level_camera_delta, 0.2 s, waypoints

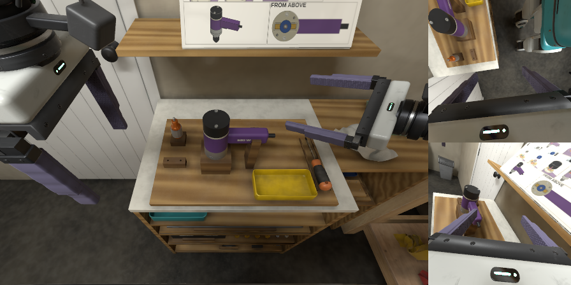R 210 301 354, -73 31 61, 52 -33 79, 128. L -173 256 175, 0 100 0, -1 0 -100, 128. Base. Head 0 52. Camera 561, 0 79 62, 100 0 0

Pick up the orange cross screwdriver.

R561534491484536513500 L500500500500500500500 B500500500 E500499
